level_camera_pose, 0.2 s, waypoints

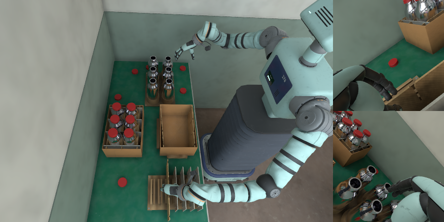R 153 761 858, 0 100 0, -100 0 -3, 81, tips 13 -10 103, 20 89 104, 5 90 105. L 69 958 185, -1 97 25, 100 0 3, 16, tips 13 -25 104, 20 -53 105, 6 -53 106. Base. Camera 1086, 5 84 54, 100 -6 0
R538690464500600500400500497081t500500500i500500500m500500500 L517739296499597525600500503016t500500500i500500500m500500500 B500500500

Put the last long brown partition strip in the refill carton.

L517740296499597525600500503016
